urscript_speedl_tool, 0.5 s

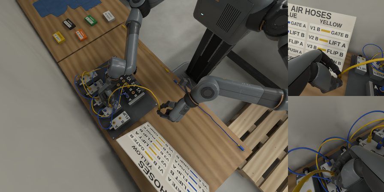R -217 682 201, 20 69 -69, -94 34 7, 0, tips 13 34 123, 24 54 125, 6 45 63, -14 43 56. L 53 603 146, -60 74 30, 29 -15 95, 0, tips 17 -34 124, 24 -57 125, 6 -45 63, -14 -43 56. Base. Camera 754, -4 94 34, 100 5 0

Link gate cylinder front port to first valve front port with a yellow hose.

speedl(in_tool([-0.006, 0.005, 0.003, 0.00, 0.00, 0.00]), a=5) # right
rq_move(255) # right
set_thumb([0.000, 0.000, 0.000]) # right
set_index([0.000, 0.000, 0.000]) # right
set_middle([0.000, 0.000, 0.000]) # right
set_ring([0.000, 0.000, 0.000]) # right
speedl(in_tool([0.000, 0.000, 0.000, 0.00, 0.00, 0.00]), a=5) # left
rq_move(255) # left
set_thumb([0.000, 0.000, 0.000]) # left
set_index([0.000, 0.000, 0.000]) # left
set_middle([0.000, 0.000, 0.000]) # left
set_ring([0.000, 0.000, 0.000]) # left
set_base([0.000, 0.000, 0.000])
